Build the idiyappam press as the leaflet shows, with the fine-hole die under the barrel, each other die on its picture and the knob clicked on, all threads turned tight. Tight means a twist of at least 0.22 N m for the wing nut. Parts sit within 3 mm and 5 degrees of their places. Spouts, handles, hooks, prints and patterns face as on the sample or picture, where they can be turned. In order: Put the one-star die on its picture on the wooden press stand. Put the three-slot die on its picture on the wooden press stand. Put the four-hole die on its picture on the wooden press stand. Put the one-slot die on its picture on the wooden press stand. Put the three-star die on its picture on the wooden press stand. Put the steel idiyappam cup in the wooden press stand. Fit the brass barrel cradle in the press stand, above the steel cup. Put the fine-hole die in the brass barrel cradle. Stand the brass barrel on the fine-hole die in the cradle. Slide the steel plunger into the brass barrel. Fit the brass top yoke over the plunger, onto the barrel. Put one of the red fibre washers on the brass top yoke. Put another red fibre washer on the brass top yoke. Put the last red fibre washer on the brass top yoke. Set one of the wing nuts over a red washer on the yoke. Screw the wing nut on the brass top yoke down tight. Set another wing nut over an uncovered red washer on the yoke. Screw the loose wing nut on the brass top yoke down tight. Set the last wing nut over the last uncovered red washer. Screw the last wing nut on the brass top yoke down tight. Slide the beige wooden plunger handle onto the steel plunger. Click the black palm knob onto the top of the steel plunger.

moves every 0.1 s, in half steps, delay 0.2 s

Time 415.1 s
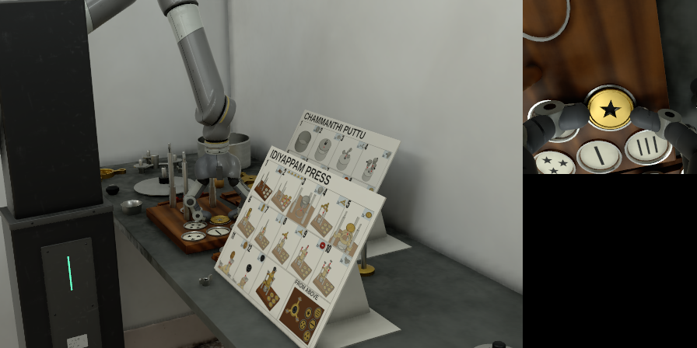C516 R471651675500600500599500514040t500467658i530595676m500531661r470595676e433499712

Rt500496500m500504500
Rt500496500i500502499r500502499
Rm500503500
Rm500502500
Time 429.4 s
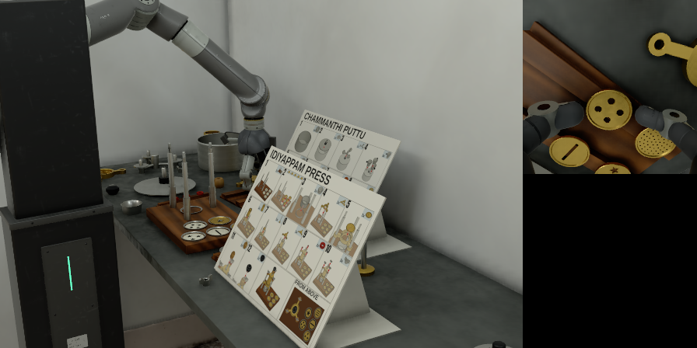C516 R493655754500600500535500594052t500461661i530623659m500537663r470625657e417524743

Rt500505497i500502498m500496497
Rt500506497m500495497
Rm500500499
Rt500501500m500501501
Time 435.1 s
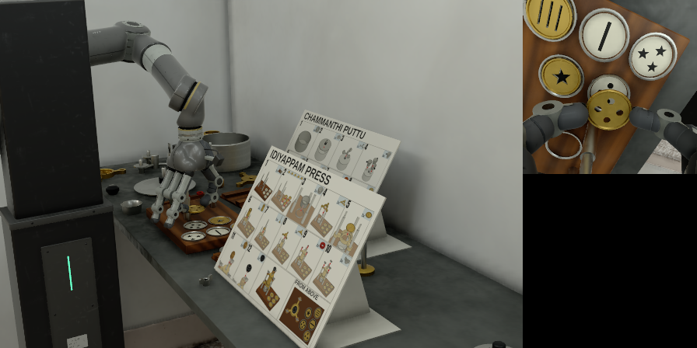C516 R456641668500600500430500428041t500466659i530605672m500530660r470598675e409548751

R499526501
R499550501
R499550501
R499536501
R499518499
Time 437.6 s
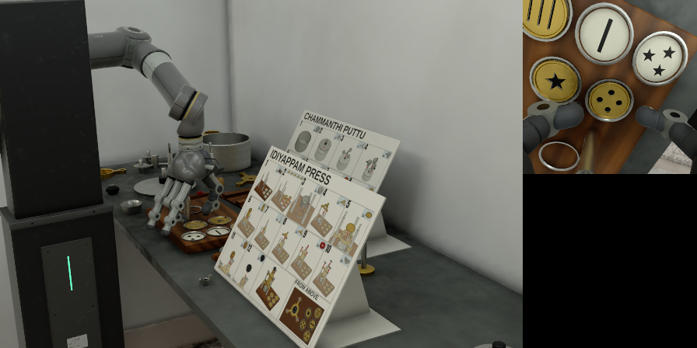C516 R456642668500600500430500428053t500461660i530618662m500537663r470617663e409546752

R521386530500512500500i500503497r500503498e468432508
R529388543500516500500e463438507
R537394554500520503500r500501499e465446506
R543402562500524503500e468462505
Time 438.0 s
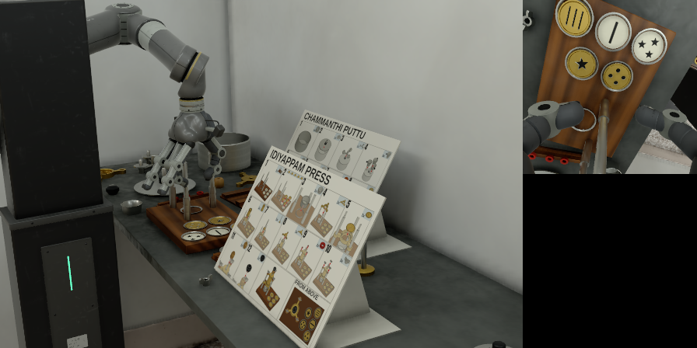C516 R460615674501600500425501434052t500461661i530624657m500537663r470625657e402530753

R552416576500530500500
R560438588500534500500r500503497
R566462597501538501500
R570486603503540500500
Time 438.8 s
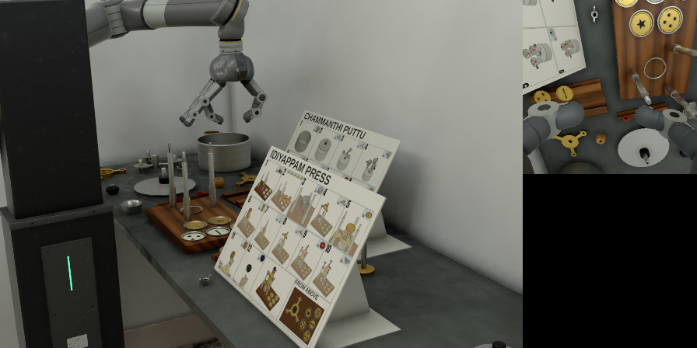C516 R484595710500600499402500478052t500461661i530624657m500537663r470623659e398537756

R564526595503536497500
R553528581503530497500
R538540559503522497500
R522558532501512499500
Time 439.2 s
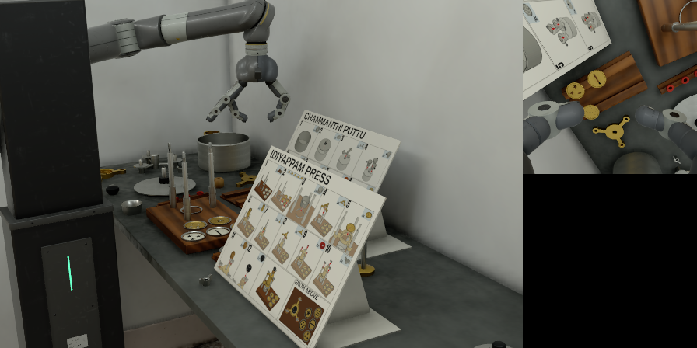C516 R499600731500600499400500507052t500461661i530624657m500537663r470623659e405549753

R509580514e503570491
R502604504504502498500e495584490
R500618500e490588488
R500620497e491584483
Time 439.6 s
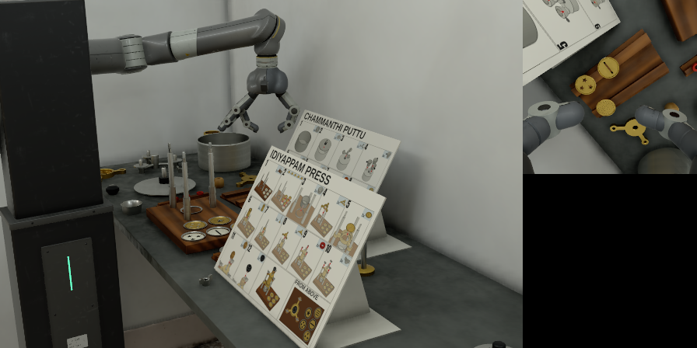C516 R503618738500600500401500516052t500461661i530624657m500537663r470623659e407563751

R499600499e491562486
R499574499e494528495
R500544500e494506500
R500518500
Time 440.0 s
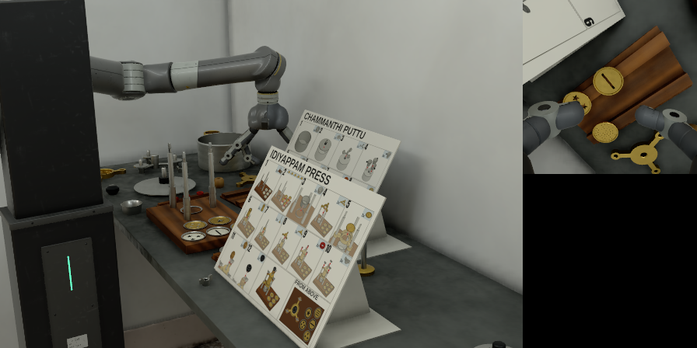C516 R503638738500600500401500516052t500461661i530624657m500537663r470623659e405576749

hold
hold
hold
R499522499
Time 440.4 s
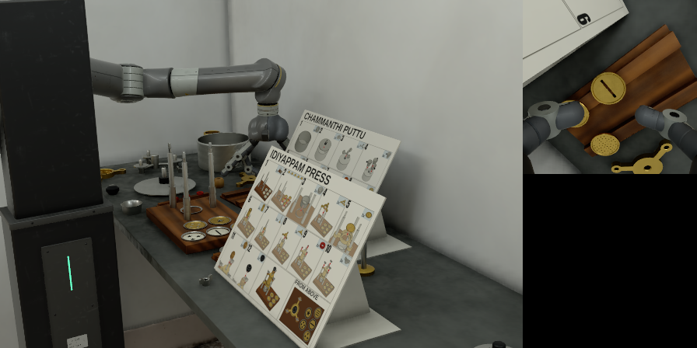C516 R503642738500600501401500516052t500461661i530624657m500537663r470623659e405576749

R500544497497500500500e500510497
R500552497e503500500
R500546500e504494501
R500536500e503496500
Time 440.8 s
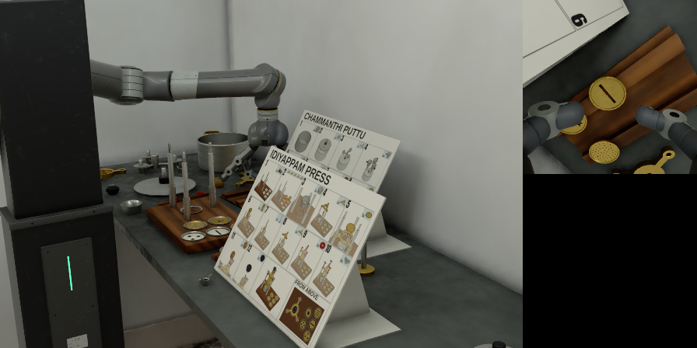C516 R503648737500600500401500516052t500461661i530624657m500537663r470623659e405577748

R500524500e503498500
hold
hold
hold
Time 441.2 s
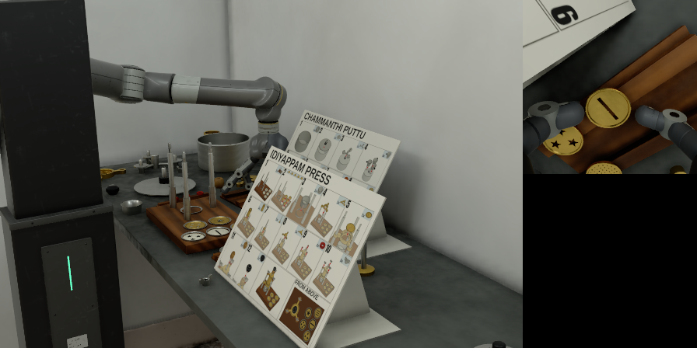C516 R503655737500600499401500516052t500461661i530624657m500537663r470623659e406577748

hold
Rt500504497m500496497r500502498
Rt500505497m500495497
hold
Rt500501500m500497499
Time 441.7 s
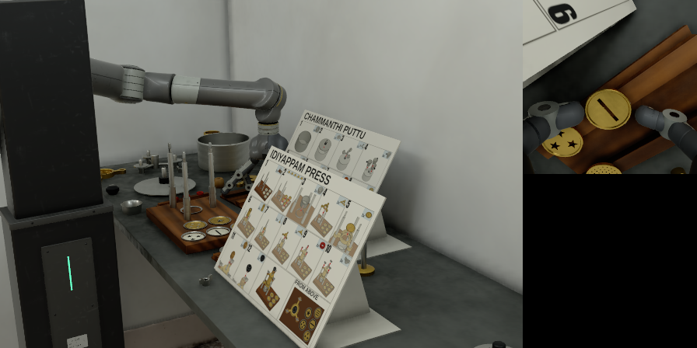C516 R503655737500600499401500516049t500463660i530624657m500535662r470622659e405577748

Rt500497502m500494500
hold
Rm500495500
Rm500494500
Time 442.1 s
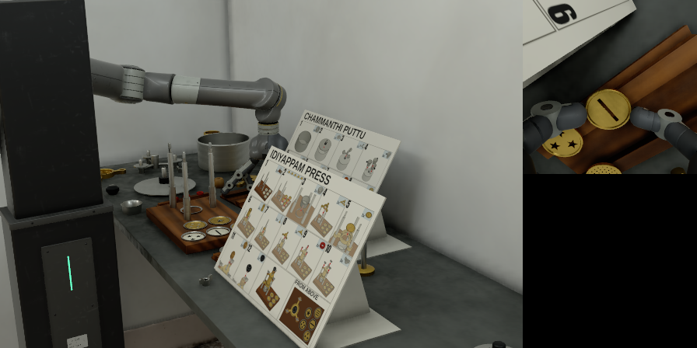C516 R503655737500600499401500516042t500463660i530624657m500528661r470622660e405577748

R500502500m500494499
Rt500502498m500498498
Rt500505497i500497503m500495497r500501499
Rt500508497i500493506m500492496r500496503
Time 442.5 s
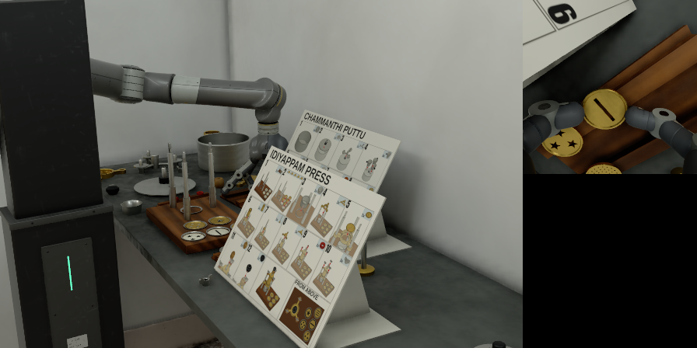C516 R503655737500600499401500516040t500462660i530624657m500525661r470622660e405577748

Ri500493506m500490496r500493506
Ri500492506r500492506
Ri500492506r500494504
Ri500492506r500494504
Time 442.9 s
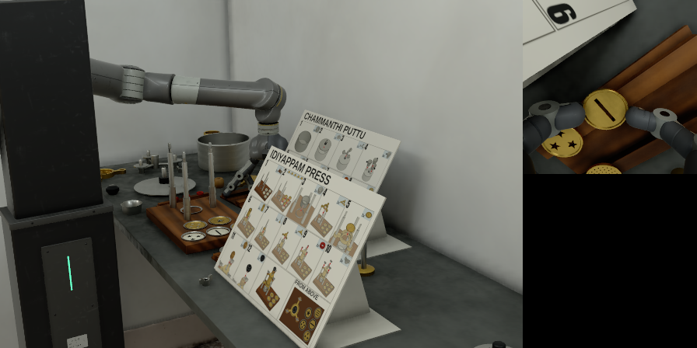C516 R503655737500600499401500516040t500463659i530617663m500526660r470615665e405577748

Ri500492505r500493505
R500498500i500492505r500492505
R500486500i500492505
R501470499i500492505r500494504
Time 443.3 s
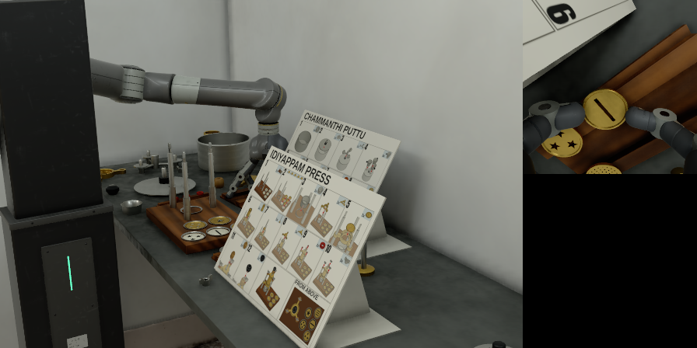C516 R503655737500600500401500516040t500463659i530608669m500526660r470612667e406576748

R501448499i500492504r500493504
R500428500
R499400501i500495502e501442514
R500380500i500496502r500496502e505430513
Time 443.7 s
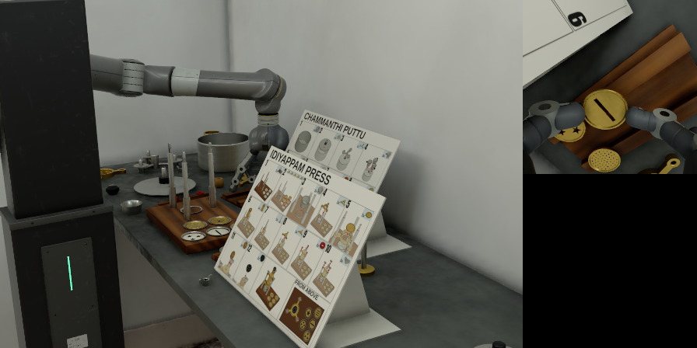C516 R503642737500600500401500516040t500463659i530598675m500526660r470602673e405569751

R500370500e503420511
R500372500e505416507
R499384499r500497501e506420503
R498402493e504430498
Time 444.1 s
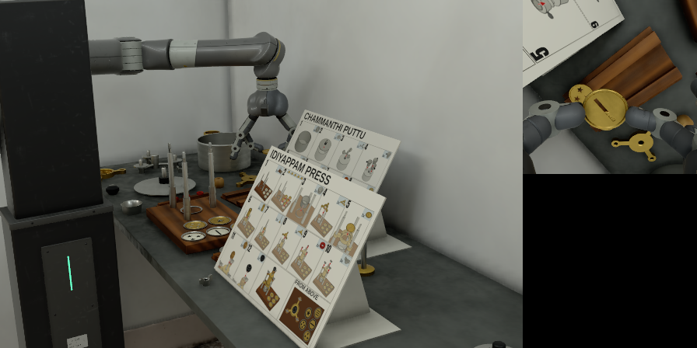C516 R503614737501600500401501516040t500463659i530594677m500526660r470599675e405553753

R489432474500500503500e506446497
R478456447500500506500r500497501e500458497
R466474416500502506500
R456484394502504507500
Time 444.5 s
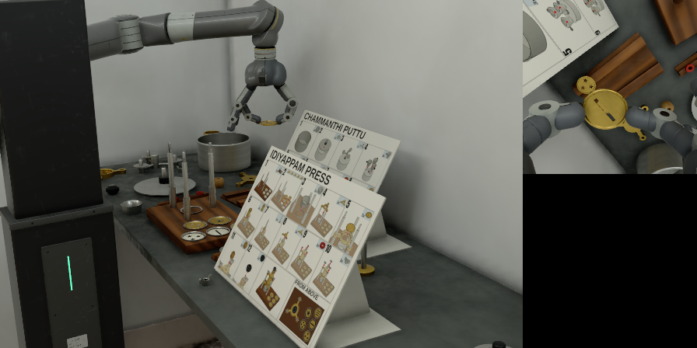C516 R500600729499600500401499516040t500463659i530594677m500526660r470596676e405540753

R450488383502504507500
R451490379500504508500
R451496379500504508500
R451498379499504507500
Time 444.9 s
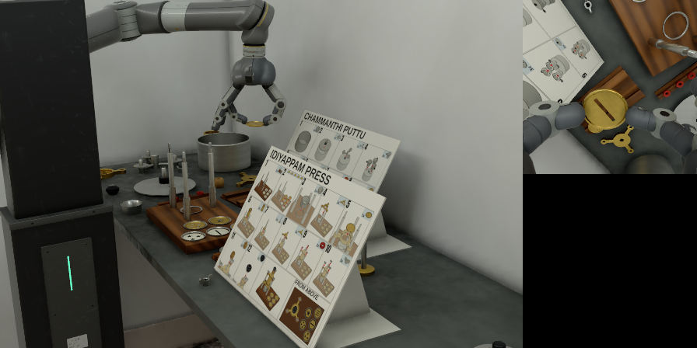C516 R491598707495600502402494518040t500463659i530594677m500526660r470595676e407531751

R450500377499504507500
R450502377500504508500e544476467
R451502379500504508500
R455504384500504508500
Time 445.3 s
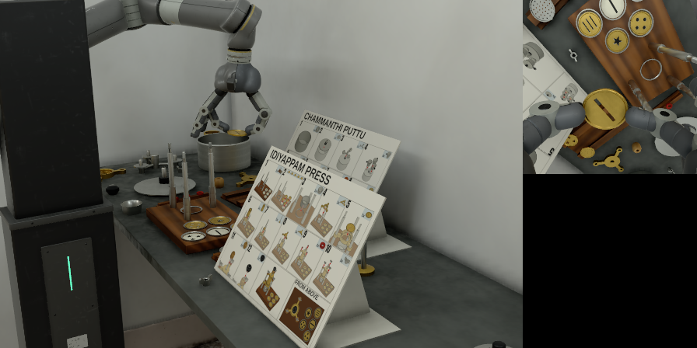C516 R479598680490599503403489521040t500463659i530594677m500526660r470595676e414524745

R459510402
R470522426499502504500
R483548460
R494574483
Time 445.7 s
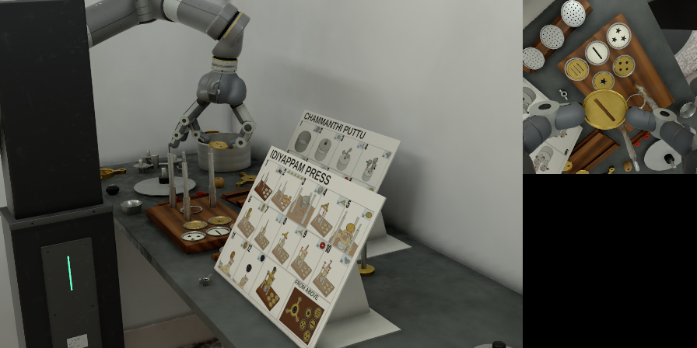C516 R471601659486599505404485523040t500463659i530594677m500526660r470595676e425520736

R498600496
R500618500
R500622500e510598507
R500614500
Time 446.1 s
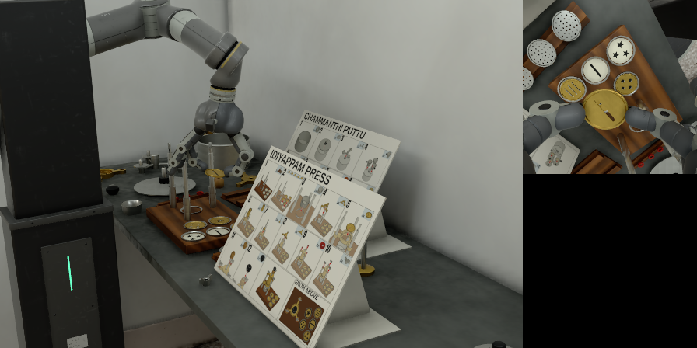C516 R470622657484599504404484523040t500463659i530594677m500526660r470595676e429535736

R500588500
R500558500
R500530500
hold
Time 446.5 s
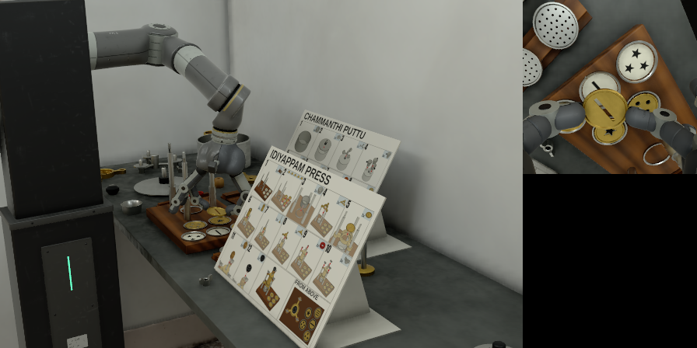C516 R470642657484599504404484523040t500463659i530594677m500526660r470595676e430550736

hold
hold
hold
R501518501500502500500
R500536503500504500500
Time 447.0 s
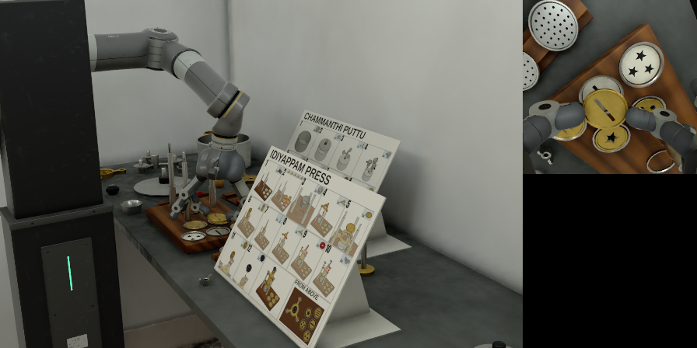C516 R470643657485599504404484523040t500463659i530594677m500526660r470595676e430551736

R499536501
R500524500
R500512500
hold
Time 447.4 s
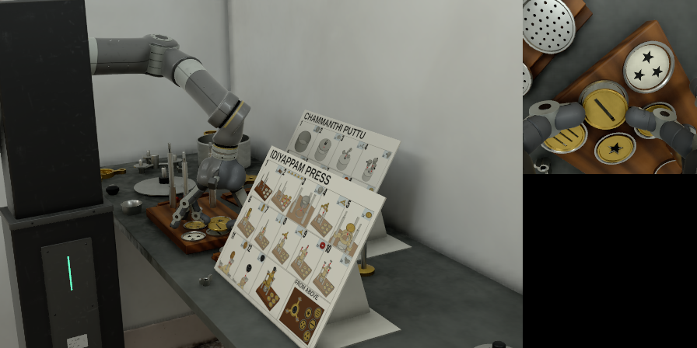C516 R470650657485599504404484525040t500463659i530594677m500526660r470595676e430556736

R500502500
hold
Rt500505499m500492496
Rt500502500m500497499
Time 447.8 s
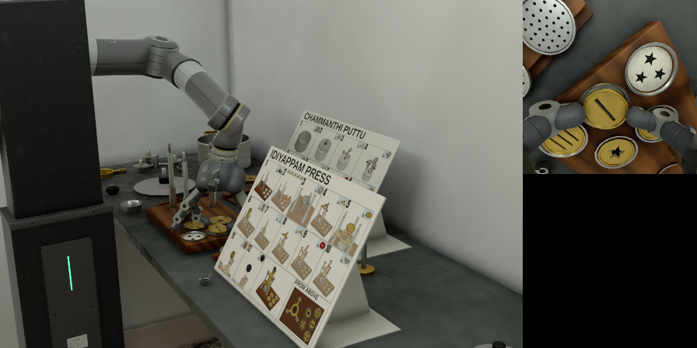C516 R470650657485599504404485525040t500463659i530594677m500526661r470595676e430557736

Rt500499501m500501500
Rt500498503m500502500
Rt500497505m500503500
hold
Rm500502500
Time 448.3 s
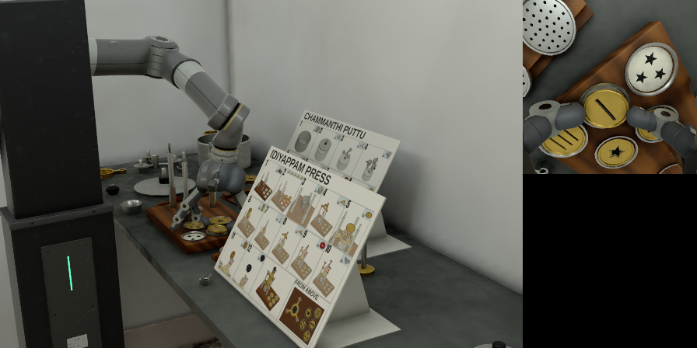C516 R470650657486599504404485525041t500463660i530594677m500528661r470595676e430557736

Rt500496503
Rt500495502
hold
Rt500495501
Rt500496499
Rt500496498
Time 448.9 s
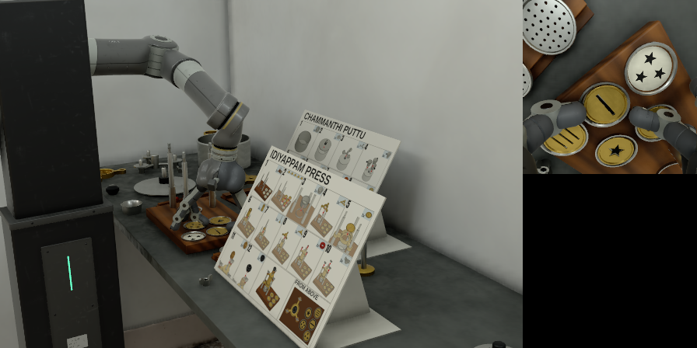C516 R470649657486599504404485525044t500463661i530594677m500530661r470595676e430557736

Rt500496499
Rt500495500
hold
hold
hold
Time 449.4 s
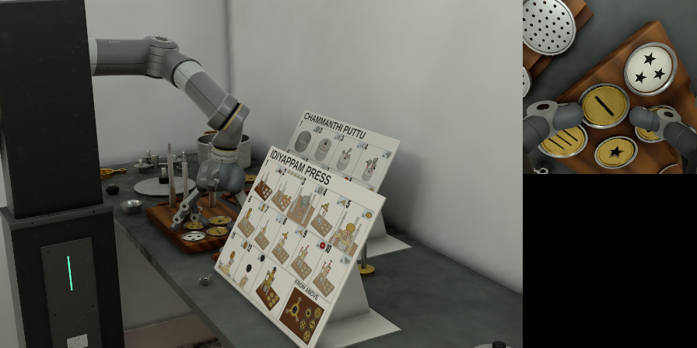C516 R470650657485599504404485525046t500460659i530594677m500530661r470595676e430557736

hold
hold
hold
hold
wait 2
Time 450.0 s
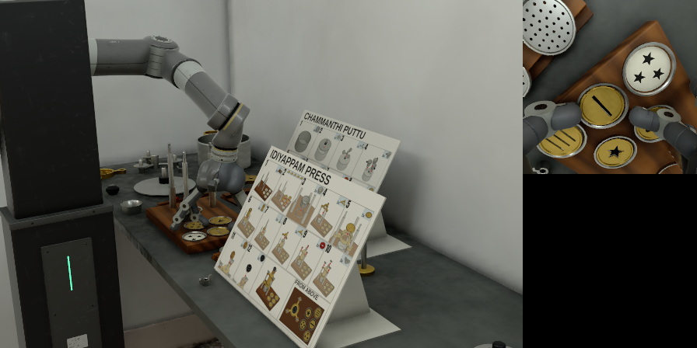C516 R470650657485599504404485525047t500459659i530594677m500530661r470595676e430557736

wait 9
Rt500499501
hold
hold
hold
hold
hold
hold
Rt500500501
hold
hold
hold
hold
hold
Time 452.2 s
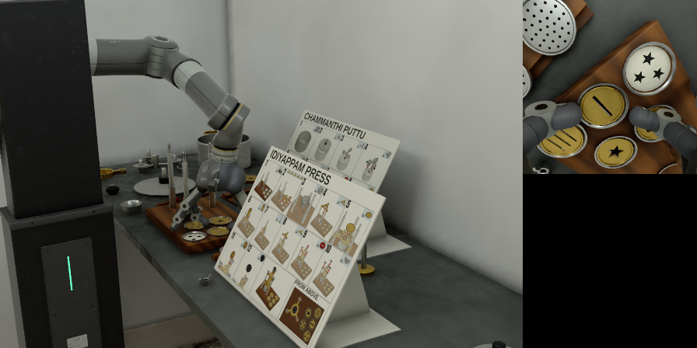C516 R470650657485599504404485525046t500460659i530594677m500530661r470595676e430557736

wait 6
R499482501t500496504i500509496m500506502r500509496
R500458500i500517491m500507503r500517491
R500426500t500500503i500523486m500506502r500517490e501448501
R500402500t500503500i500520486r500516489
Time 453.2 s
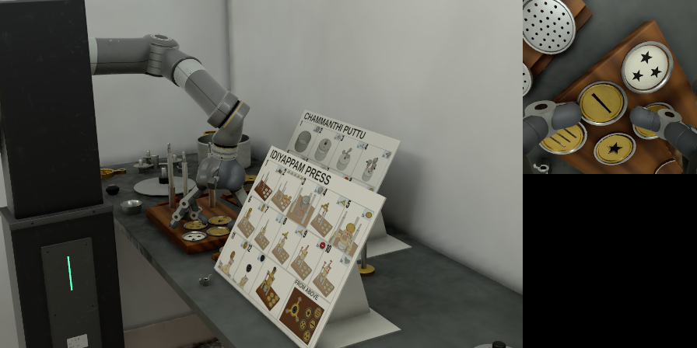C516 R470645657485599504404485525053t500457662i530602673m500534662r470602673e430553736

R500384500t500504498r500515489
R500378500t500503498i500508493
R500384500r500507494
R503396506e484432499
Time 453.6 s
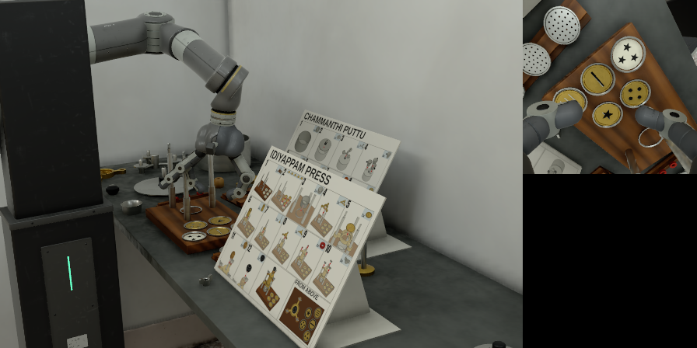C516 R470618657486599504404485525053t500461661i530622659m500537663r470623659e429535737

R514420526499500501500i500502499
R527440550497498500500
R541454579496496499500
R553460601493496499500
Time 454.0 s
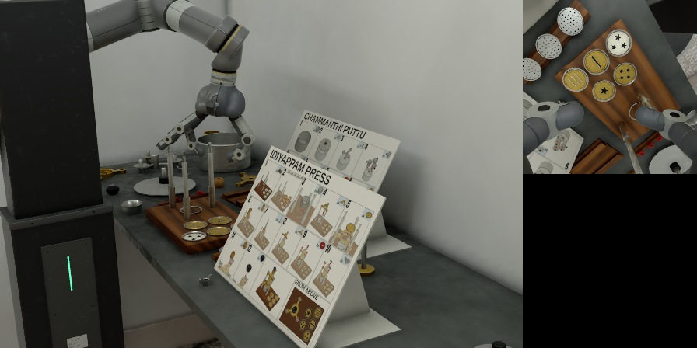C516 R473603663486599503404486525053t500461661i530625657m500537663r470624657e423524739

R557466610491496497500
R559468610493496496500
R559470610496496496500
R559470610496496496500
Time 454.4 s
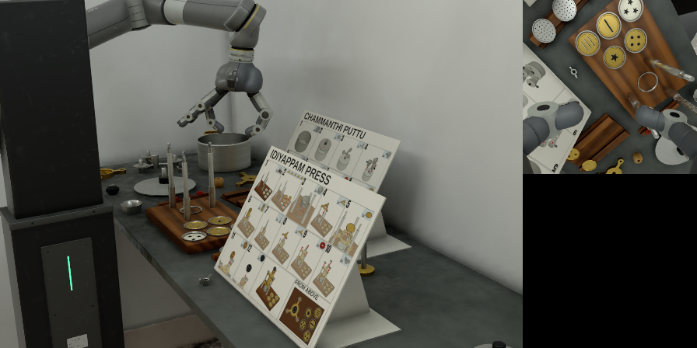C516 R487594689488599496403489522053t500461661i530625657m500537663r470624657e414526746

R558470611494496495500
R558472611494496495500
R558474611494496495500e510516498
R559476607494496495500e521518492
